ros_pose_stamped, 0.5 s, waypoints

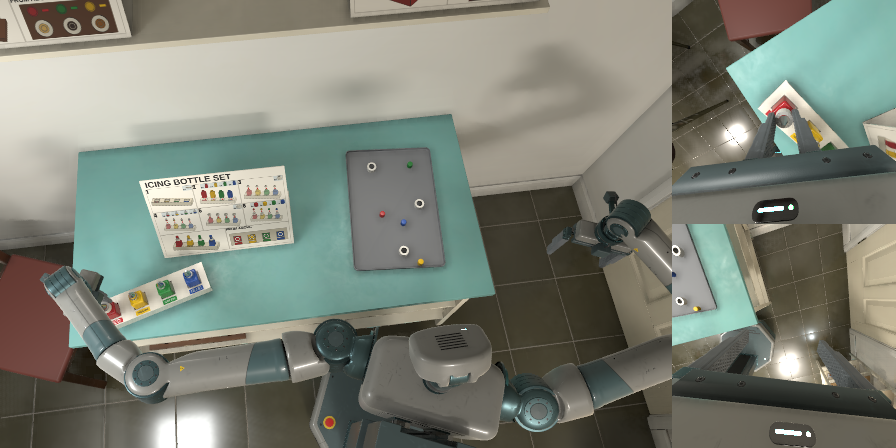R 480 -319 320, 0 0 -100, 0 -100 0, 128. L 35 927 106, -1 0 -100, 100 5 -1, 31. Base. Camera -121 212 1659, 36 8 -93, 27 -96 2
right_pose: {position: {x: 0.4803, y: -0.3186, z: 0.3202}, orientation: {x: 1.000, y: 0.000, z: -0.001, w: 0.001}}
right_gripper: {position: 0.1280}
left_pose: {position: {x: 0.0353, y: 0.9271, z: 0.1064}, orientation: {x: -0.689, y: -0.725, z: 0.002, w: 0.001}}
left_gripper: {position: 0.0310}
base: {forward: 0.0000, left: 0.0000, turn_left: 0.000}

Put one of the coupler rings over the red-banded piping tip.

right_pose: {position: {x: 0.4805, y: -0.3184, z: 0.3201}, orientation: {x: 1.000, y: 0.000, z: -0.001, w: 0.000}}
left_pose: {position: {x: 0.0358, y: 0.9271, z: 0.1051}, orientation: {x: -0.715, y: -0.700, z: 0.003, w: 0.002}}
left_gripper: {position: 0.0249}
base: {forward: -0.0002, left: 0.0001, turn_left: 0.000}
